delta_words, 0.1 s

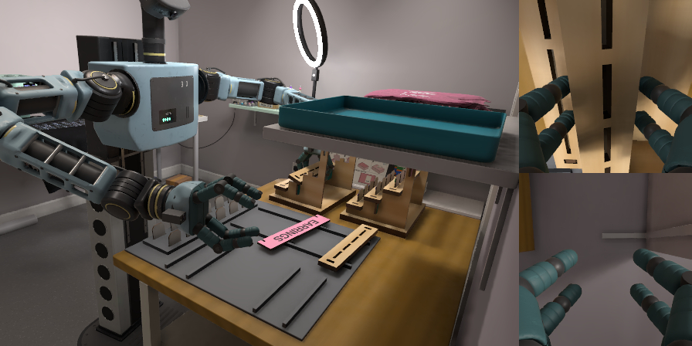R -5 246 520, 96 1 -28, 1 -100 0, 48, tips 18 -32 131, 19 32 131, -19 32 131, -19 -32 131. L 206 390 1184, -3 100 1, 78 3 -63, 54, tips 19 36 131, 19 -35 131, -19 -36 131, -19 35 131. Base. Camera 470, 2 31 95, 100 -5 0

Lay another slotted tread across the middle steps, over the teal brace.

R right 0 open 1t500500500i500500500m500501500r500500500 L up 4 tipaway 2 tipleft 2 open 1t500501500i500499500m500499500r500501500 B500500500
